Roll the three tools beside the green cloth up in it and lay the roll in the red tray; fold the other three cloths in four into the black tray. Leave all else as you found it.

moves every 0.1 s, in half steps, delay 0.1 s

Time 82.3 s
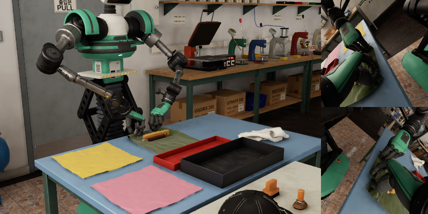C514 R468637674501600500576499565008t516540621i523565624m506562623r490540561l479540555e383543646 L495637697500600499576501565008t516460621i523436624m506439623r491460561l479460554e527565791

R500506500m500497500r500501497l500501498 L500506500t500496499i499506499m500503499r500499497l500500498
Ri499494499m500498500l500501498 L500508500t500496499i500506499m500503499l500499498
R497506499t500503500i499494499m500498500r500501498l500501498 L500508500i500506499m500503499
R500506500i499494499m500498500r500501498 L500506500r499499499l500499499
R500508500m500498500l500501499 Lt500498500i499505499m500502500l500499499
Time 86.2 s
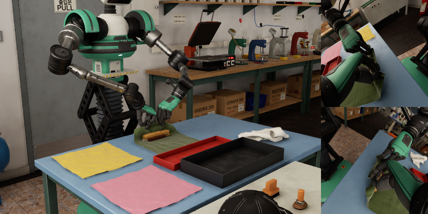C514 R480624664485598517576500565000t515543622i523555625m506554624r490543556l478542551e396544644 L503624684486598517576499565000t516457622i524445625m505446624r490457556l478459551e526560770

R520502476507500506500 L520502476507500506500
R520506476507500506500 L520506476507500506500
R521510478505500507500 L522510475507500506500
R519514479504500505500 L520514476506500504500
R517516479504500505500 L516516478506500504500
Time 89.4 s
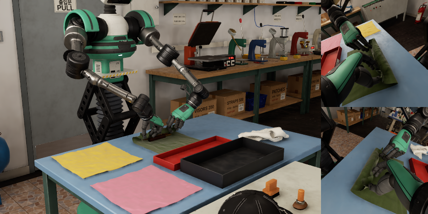C514 R485629650478594526576500565032t515524624i524570625m506571625r490540566l478539559e411549647 L516629676478594526576499565031t515476625i524430626m506430625r490459566l478461559e513549743

R490474487 L516474511e540506537
R491478489 L510478509e530502528
L504488505e515500513
Le503500503
hold
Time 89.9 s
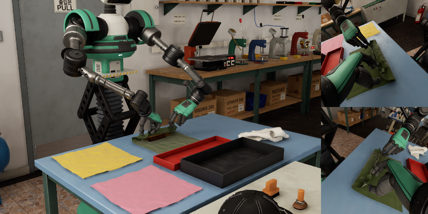C514 R484626648478594526576500565036t515521624i524572625m506572625r490540566l478539559e409547646 L519626678478594526576499565035t515478625i524428626m506428625r490459566l478461559e519550749

hold
hold
R497498499497504499500 L503498501499496498500
R497496497496508500500 L505496502498492496500
R496492495494514501500 L509494505499486494500
R495490493491518500500 L509490505499482492500
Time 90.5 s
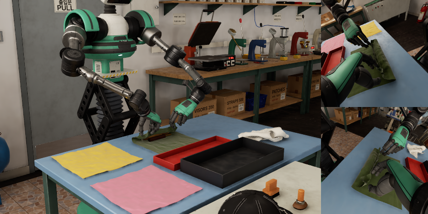C514 R483625647479595525579502561036t515521624i524572625m506572625r490540566l478539559e406546645 L520625678479595525572498569035t515478625i524428626m506428625r490459566l478461559e522551754

R493490490487522499500 L511488506498476490500
R493490488485528500500 L513488505497472488500
R494488485485532500500 L515488504496470486500
R495488485486534498500 L516486502496468486500
R497490484486534498500 L516488502496466486500
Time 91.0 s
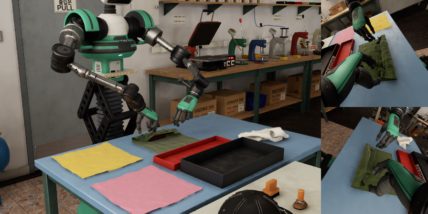C514 R482622643485597517592508539036t515521624i524572625m506572625r490540566l478539559e395541643 L523622679485597518553493585035t515478625i524428626m506428625r490459566l478461559e531552768

R497490484487534499500 L516490502494464487500
R497490484488534499500 L515492500495464489500e521488539
R497492484488536499500 L516492497496466491500
R499496483488536499500 L517492495496466491500
R504496483489536496500 L515494495496464491500
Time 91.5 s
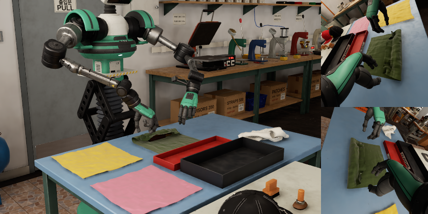C514 R482620639491599510599509508036t515521624i524572625m506572625r490540566l478539559e387536642 L528620678491599510523492597035t515478625i524428626m506428625r490459566l478461559e535550777

R504496483490536498500 L517496495496464491500
R504496483492536497500 L516496493497464493500
R505496481492536497500 L518496492497464493500
R506498480492536497500e496498500 L517496490495464493500
R508496479492536497500 L517496490495466493500
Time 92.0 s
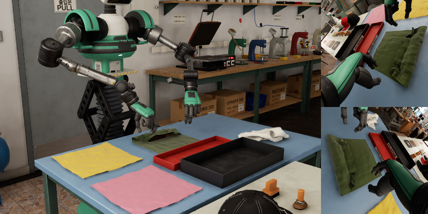C514 R483620634496600505597505476036t515521624i524572625m506572625r490540566l478539559e385536642 L533620676496600504491496599035t515478625i524428626m506428625r490459566l478461559e536550781

R509496481492534497500 L516498491496468495500
R509498485494528496500 L514498492496472495500
R508498488496524495500 L509500491497476497500
R504500489497518497500 L508500494498482496500
R503500492497512499500 L507500495499488498500e498500495
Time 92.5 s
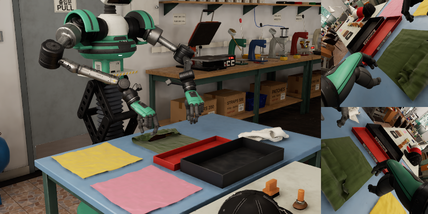C514 R485619630500600501588500453036t515521624i524572625m506572625r490540566l478539559e385538643 L536619674499600500468500595035t515478625i524428626m506428625r490459566l478461559e534553780

L504498498499494498500e501496497
R501498497500502500500 L502498499
hold
hold
L500500500
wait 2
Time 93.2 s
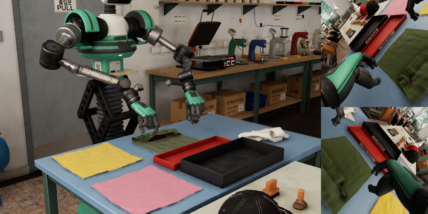C514 R485619629500600500587500451036t515521624i524572625m506572625r490540566l478539559e386538643 L537619673500600500465500594035t515478625i524428626m506428625r490459566l478461559e534552780

Re497506499 L500498500e505506502
Re494510496 Le508512503
R498498501e492516497 Le511520504
Re491518495 L500494500e511520504
Re491522495 Le512524503
Re491524495 L500496500e514528502
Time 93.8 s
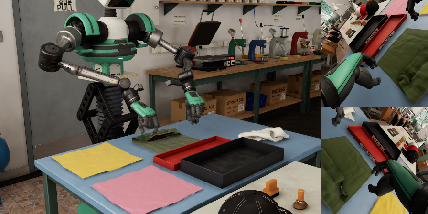C514 R485619629500600500587500451036t515521624i524572625m506572625r490540566l478539559e384542642 L537619673500600500465500594035t515478625i524428626m506428625r490459566l478461559e537557781

Re490526493 Le514530502
Re491526495 Le514530502
Re493526494 Le514530502
Re493528494 Le515530500
R500500500e493528494 Le515530500
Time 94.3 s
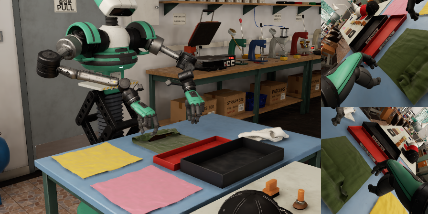C514 R485619629500600500587500451036t515521624i524572625m506572625r490540566l478539559e382549641 L537619673500600499465500594035t515478625i524428626m506428625r490459566l478461559e540565781

Re494526496 L500500500e513528499
Re496522495 Le511522500
Re497518497 Le508518499
R498500501e498514496 L498500501e506514499
R498502501e499508498 Le504510500
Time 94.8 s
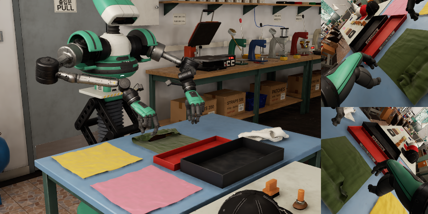C514 R485619629500600500587500451036t515521624i524572625m506572625r490540566l478539559e380555640 L537619673500600500465500594035t515478625i524428626m506428625r490459566l478461559e543571781

R500502500
hold
R500500500
hold
hold
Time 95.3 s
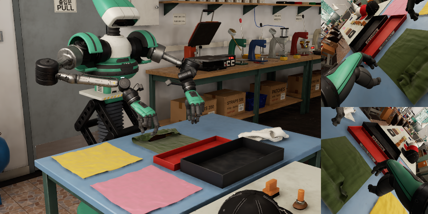C514 R485619629500600500587500451036t515521624i524572625m506572625r490540566l478539559e380555640 L537619673500600500465500594035t515478625i524428626m506428625r490459566l478461559e543571781

R502502499500496500500 L501502497500504500500t500499500i500502500m500501500
R504500498500492500500t500505500i500498500m500497500 L500500496500508500500
R508500499500486500500t500501500i500499500m500498500 L501500493500512500500i500501500
R512500497500480500500t500505499i500497499m500497499r500501499 L500500491500516500500
R514502496500476500500t500499500i499500500m500501500r500501500 L501502487500520500500
R515504495500472500500i500501500m500501500 L501502482500524500500
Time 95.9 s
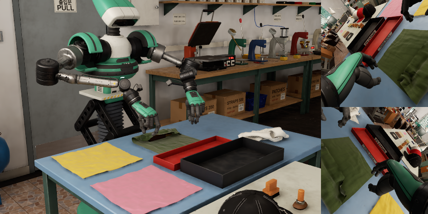C514 R487619629500600500592500461030t515525624i524570625m506570625r490540566l478539559e382555639 L537619672500600500475500597033t515477625i524429626m506429625r490459566l478461559e543571780

R517506495500468500500r500500501 L501504482500528500500
R521506493500464500500 L500506480498530501500
R522506495499464498500 L499506478497530499500
R522506495499464498500 L498506477499530498500
R520508496500464500500 L498506477500530500500
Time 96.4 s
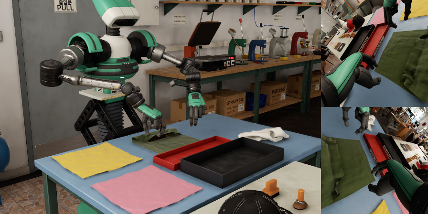C514 R492621627500600500600500490033t515523624i524571625m506571625r490540566l478539559e387557638 L537620666500600500500500600033t515477625i524429626m506429625r490459566l478461559e543570774

R520508496500464500500 L498508477500530500500
R522510495500464500500 L500510476500530500500
R522510495500464500500 L498510477500532500500
R523512497500464500500 L498510475500532500500
R523512497499464498500 L498512475497530499500
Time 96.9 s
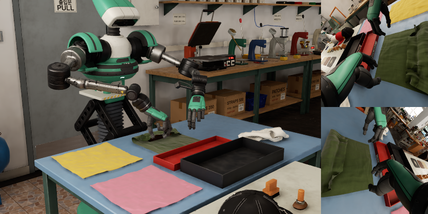C514 R498623626499600500598501522033t515523624i524571625m506571625r490540566l478539559e397561637 L537623660499600501528500596033t515477625i524429626m506429625r490459566l478461559e539570765

R523514497499462498500 L498514475499530498500
R523518497500464500500 L498518475499530498500
R523522497500466500500e554512504 L497520473500528500500
R521524497500468500500e553510505 L498526475500526500500
R516520497499472498500 L497526477499524498500
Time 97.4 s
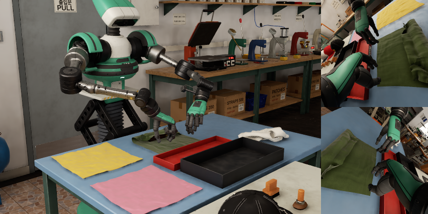C514 R504628625500600500586500551033t515523624i524571625m506571625r490540566l478539559e410565638 L536627653499600501552500586033t515477625i524429626m506429625r490459566l478461559e532570752

R513520499500478500500 L496524482499520498500
R511514500500484500500 L496516486499514498500
R509510500500488500500 L496512491500510500500
hold
hold
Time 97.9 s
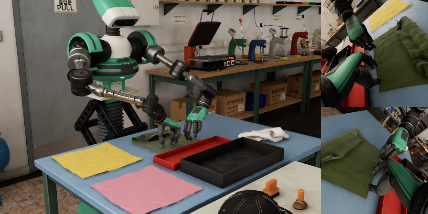C514 R507632625500600500576500565033t515523624i524571625m506571625r490540566l478539559e417567640 L535632649500600500563500577033t515477625i524429626m506429625r490459566l478461559e526569743

hold
L500500500
hold
hold
R500508500 L498506501
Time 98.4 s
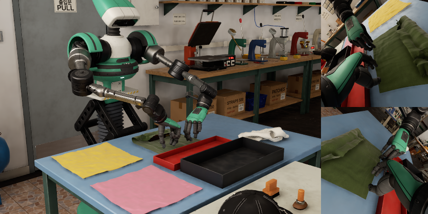C514 R507632625500600500576500565033t515523624i524571625m506571625r490540566l478539559e417567640 L535632649500600500563500577033t515477625i524429626m506429625r490459566l478461559e526569743

R500514500 L497512503
R499518503 L497516503
R499516503498500501500 L498516501
R498512501 L498510501
R500504500
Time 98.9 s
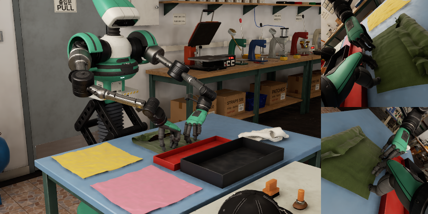C514 R507636625500600499576501565033t515523624i524571625m506571625r490540566l478539559e418568641 L535635650500600500563500577033t515477625i524429626m506429625r490459566l478461559e525570743

hold
hold
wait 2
R500500500 L498502501
R500504500 L498504501
R498506501 L500506500
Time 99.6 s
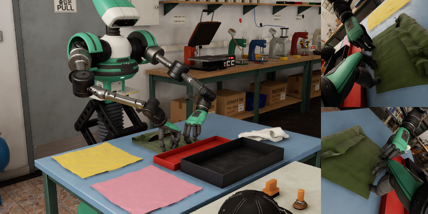C514 R507636625500600499576501565033t515523624i524571625m506571625r490540566l478539559e418568641 L535636650500600500563500577033t515477625i524429626m506429625r490459566l478461559e525571743

R498506501 L500506500
R498508501 L500506500
R500508500 L500508500
Rt500500501i500500501 L500508500500502500500
hold
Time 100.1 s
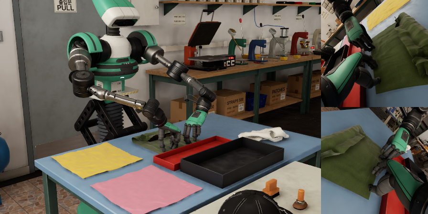C514 R507636625500600499576500565033t515523624i524571625m506571625r490540566l478539559e418569641 L534636650500600500564500577034t515478624i524429626m506429625r490459566l478461559e524570742

Lt501499500
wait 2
Rt501501500i500499500m500499500 Lt501497500i500502500m500502500
R500508500 Lt501493499i500504499m500504499r500500499l501500499
R501508502t500503499i500498499 L499506498t501487497i499507498m500506498r500500497l501500497
Rt501509498i500495499m500497499r500500499 L498508496t501484496i499508498m500507497
R501508502t501515497i499493499m500495499r500500497l501500497 L497506497498500501500t501487497m500506498r500500497
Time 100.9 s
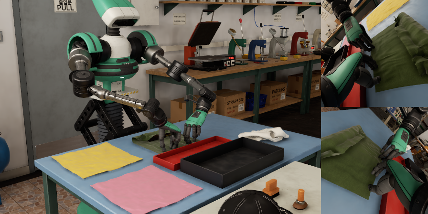C514 R507636625500600499576501565031t515523624i524568625m506570625r490540566l478539559e418569641 L534637650500600500564500577020t515469623i523435624m506434624r490459564l479461557e523570741

R503506503t501517496i499493498m500494498 L497504499i500504499r500500497l501499498
Ri499493499m500495499r500500497 L500504500t500496499i500503500m500503500l501499498
R500506500t501507498i500494499m500496499r500500497l501500498 L499506498t500497499i500504500r500500497l500499498
R500506500500500500500r500500497l500500498 L497506499m500503500r500500497l500500498
R500508500t500503500i500495499m500497500r500500497l500500498 Lt500497500i500504500l500500498
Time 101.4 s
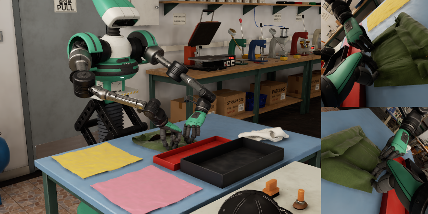C514 R508636626500600500576500565005t516542620i523562624m506562623r490540562l479539556e419569641 L533637649500600499564501577003t516458620i523440623m506440623r490460560l479460554e523571741

R500508500i499495499r500500497l500500498 L500508500m500503500r500499497l500499498
R500508500t500503499i499495499m500497499l500501498 L500508500t500497500i500503500
Rt500503499i499495499m500497499r500501497l500501498 L500508500t500497500i500503500m500503500l500499499
R499508498l500501498 L500508500t500497499i500503499m500503499r499499499l500499499
R499508498 L500508500t500496499i499504499m500504499
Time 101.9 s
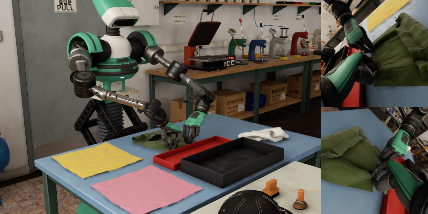C514 R509637627500600500576500565000t516544620i523558624m506558622r490541558l479540552e419569641 L533637648500600499564501577000t516457621i523444624m506443623r490459557l478459552e522570741

R500508500t500503499i500496499m500498500r499501499l500501499 L498508501r499499499
L498508501t501495499r500499499
R502508499t500504499r499501499 L499508498
R502508499i499496500r500502499 L499508498t501494498m499503499
R503508501m500499500 L497508499i500504500
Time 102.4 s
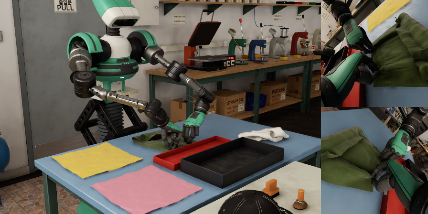C514 R509637627500600500576500565000t516544621i523556623m506557623r490542556l478542551e420569642 L532637648500600499564501577000t515457622i522445623m506444623r490457556l478458551e522570740

Rm500498500 L497508499
Rt501506498i500496499 Li500504499m500503499
Rt501507498 Lt501492497m500503499
hold
Rm500498500
Rt501508498i499496499
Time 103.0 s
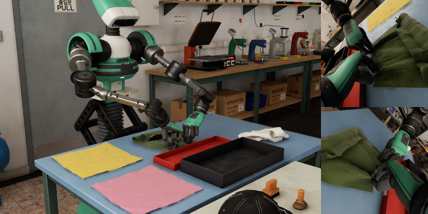C514 R509637627500600500576500565000t516543622i523555624m506555624r490543556l478542551e420569642 L532637647500600499564501577000t515458622i523446624m506446623r490457556l478458551e522570740

Rm500498499
R498508501i499495499m500498499 L501506502
R498504501t501509497m500497499 L499502503
R499498503498500501500i499494498 L499494503
R497490503 L499488503499500498500i499504499
R496482506497500499500i499493498m500496499 L497478503
R494474507497500497500t501510496 L495474504499500498500m500503499
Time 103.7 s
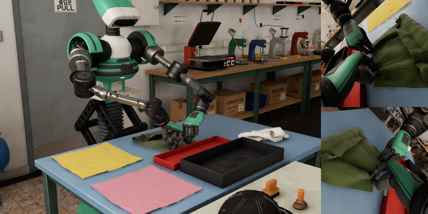C514 R509635627500600499576501565000t516543622i523555625m506555624r490543556l478542551e418568641 L532635648501600499564500577000t515458622i523445624m506446623r490457556l478458551e524571743

R493472510 L494470507499498498500t501492497
R491470509497498499500t501511496m499496498 L492468508498500496500
R490468513497498499500 L491466510
R487464515497500497500 L489462514497500497500
R484460518i498493497 L487460519
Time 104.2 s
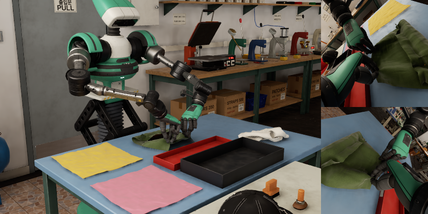C514 R507628630502600496575501566000t516543623i524555625m506554624r490543556l478542551e412565639 L530627649503600498564500577000t515458622i523446624m506446623r490457556l478458551e530571750

R481460521498500496500 L482460523497500497500
R480462524497500497500 L480462524497500497500
R478464525497500497500e463478495 L476464526497500497500e525492537
R478464525497500497500 L477466528497500497500e524490535
R475468528497500497500 L476466530
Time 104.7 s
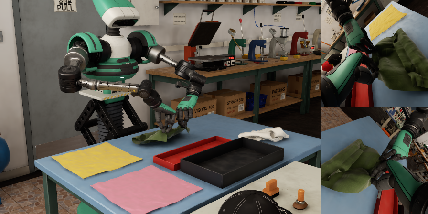C514 R502618636505600493576501565000t516543623i523555625m506554624r490543556l478542551e402560637 L525618655506600494563500577000t515458622i523446624m506446623r490457556l478458551e537570759

R474472531497500497500 L474472531497500499500
R472472532497500497500 L472472532497500497500
R471476533497500497500 L471476534497500497500
R470484535497500497500 L471482534497500497500
R470490535 L470488535497502497500
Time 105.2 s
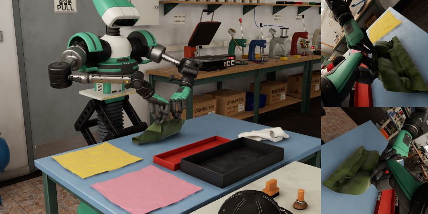C514 R496611643508599489576501565000t516543623i523555625m506554624r490543556l478542551e392557637 L518611663509599491563501577000t515458622i523446624m506446623r490457556l478458551e541569769

R468494536499500498500 L470494535497502497500
R470496535498500496500 L469498538
R469498538497500497500 L469498538497500499500
R469498538 L469498538
R469500538497500499500 L468500536497500499500e507498530
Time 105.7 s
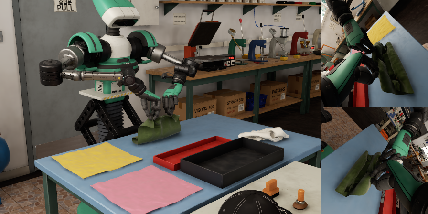C514 R488610653510599487576501565000t516543623i523555625m506554624r490543556l478542551e383555639 L510609672511599488564503577000t515458622i523446624m506446623r490457556l478458551e543571777

R470506535 L470508535499500498500
R471516534499500498500 L471516534499500498500
R472524532499498498500 L473524534499500498500
R472530532497500499500 L474530531497500497500
R475532528497500497500 L475532528
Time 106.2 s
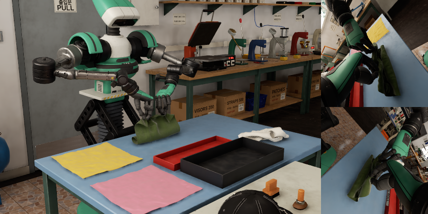C514 R480613662512598485576501565000t516543623i523555625m506554624r490543556l478542551e376553641 L503613681513598486564503577000t515458622i523446624m506446623r490457556l478458551e543572784

R478532525 L478532525499500498500
R481530521499500498500 L482530523499500498500
R484528518497500499500 L485528520497500497500
R488528516 L488528516
R489526516499500498500 L489526514
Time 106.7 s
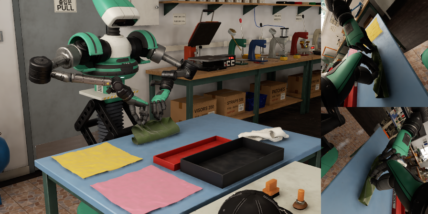C514 R475621667514598483576501565000t516543623i523555625m506554624r490543556l478542551e372554643 L498621687515598484564503577000t515458622i523446624m506446623r490457556l478458551e542576790

R492522512498500496500 L491524510499500498500
R492520508 L492520508
R493518505 L494518507499500498500
R495514504 L496514506
R497508503 L497508503
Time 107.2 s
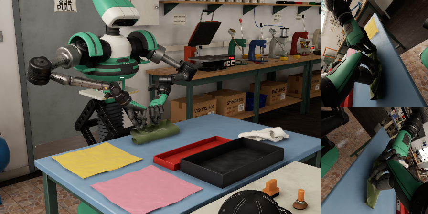C514 R473627670515597482576500565000t516543623i523555625m506554624r490543556l478542551e371555643 L496627689516597483564503577000t515458622i523446624m506446623r490457556l478458551e541578792

L498504501498500501500
R500500500
hold
hold
R499502503497500499500 L498502501499500498500
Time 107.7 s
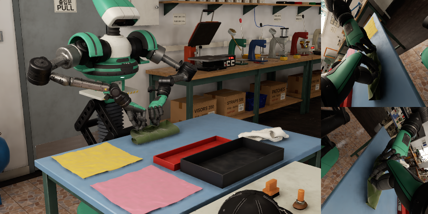C514 R473627670515597482576500565000t516543623i523555625m506554624r490543556l478542551e371555643 L496627690516597482564504577000t515458622i523446624m506446623r490457556l478458551e540578792

R497506503 L497506503
R494512507499500498500 L494512507
R492516508499500498500 L494514507497500499500
R493518510499500498500 L494516507
R493518510 L492518508
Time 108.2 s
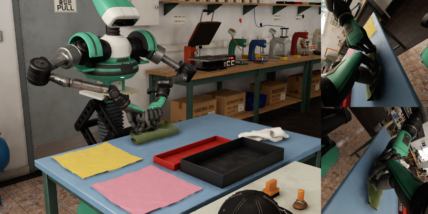C514 R472631671517597480576500565000t516543623i523555625m506554624r490543556l478542551e371556644 L495630691517597481564504577000t515458622i523446624m506446623r490457556l478458551e539580793

R494516507499502498500 L492518508499500498500
R494516507 L494516507
R496514506 L496514506
R497510503 L498510505
L499506503
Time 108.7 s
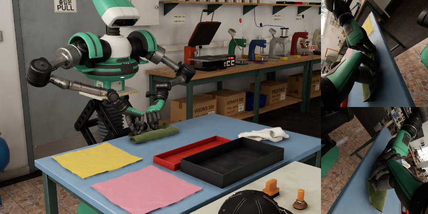C514 R471635673517596480576500565000t516543623i523555625m506554624r490543556l478542551e371557644 L493634692517597481564504577000t515458622i523446624m506446623r490457556l478458551e538581795

R498502501
hold
L500498500
hold
hold
Rt501509497i499493498m500497499r500500501 L503500501t501493498m500502499r500500501l500500501
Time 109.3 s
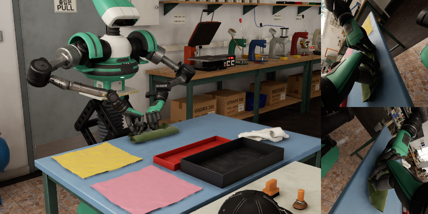C514 R470635673517596480576500565000t516543623i523555625m506554624r490543556l478542551e371557644 L493635693517597480564504577000t515458622i523446624m506446623r490457556l478458551e538581795

R497498497t500502499i500497499m500501500r500499502l501498502 L503500503t500499500i500499500m500498501r500500503
R496498495t499491501i500505500m501507501r500499505l501498505 L504500505t500509502i501494501m500493502r500502508l501501504
R494500496t499492502i500503500m501505502r500498505l501498508 L504498505r500501506l501502505
R492500497t499486502i500509501m501509502r500499504l500499506 L505498507t500514502i501490501m500490501
R491500495t500494501i500504500m500503501 L505498507t500505501i500497500m500497500r500500502
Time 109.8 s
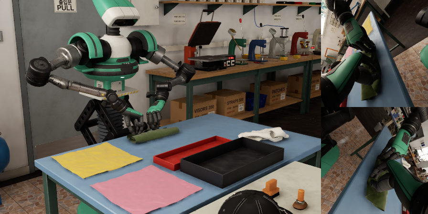C514 R469635672517596480576500565010t515535624i524560625m507560625r490541562l479539558e370556645 L494634694517597481564504577013t515467624i524439625m506438625r490459563l479460556e539581796

R491500495t500492500i500507500m500507500r500500502 L506500508t500508500i500493500m500494500r500500502l500500502
R490500498t500499500i500501500m500501500r500500502 L505500511t500502500i500498500m500498500
R488498499t500494500i500505500m500505500r500500502 L505498511t500507500i500493500m500493500r500500502l500500502
R486496498t500498500i500501500m500501500r500500502 L504498514t500502500i500498500m500498500r500501501
R484494498t500493500i500507500m500507500 L505494515t500506500i500495500m500495500r500501501
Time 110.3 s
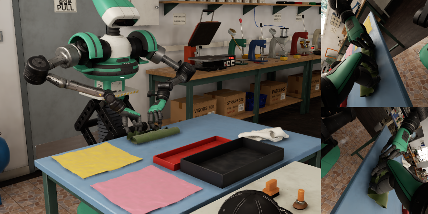C514 R466634671517596480576500565025t515527625i523566625m507567626r490541565l478539559e367554645 L496634696517596480564504577029t515475624i524431625m506431625r490459566l478460558e539580799

R484492498r500499501 L505492517l500501501
R484484498i500505500r500499501 L505484515
R484478498 L505478515
R484468494 L508468514
R488466492 L507464512l501500500
